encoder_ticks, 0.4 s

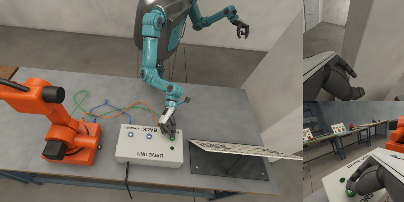R joints 27 32 25 91 -18 -75 104, 505 -684 142, 70 -34 -63, -43 -90 1, 0, tips 15 41 124, 17 51 125, 6 43 73. L joints 23 29 8 124 38 -74 68, 553 275 206, 45 -68 -58, -83 -56 0, 17, tips 15 -25 125, 16 -69 126, 6 -44 74. Torso joints 269. Base. Camera 567 -1039 886, -28 51 -81, 83 56 6
2353,2407,2332,3087,1839,1198,3230,0,15,41,124,17,51,125,6,43,73,2312,2376,2140,3459,2483,1201,2818,17,15,-25,125,16,-69,126,6,-44,74,269,0,0,2048

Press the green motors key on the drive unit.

2339,2392,2334,3066,1826,1233,3249,0,15,44,123,17,48,124,6,43,69,2313,2376,2139,3458,2482,1200,2818,16,15,-25,125,16,-69,126,6,-44,74,269,0,0,2048
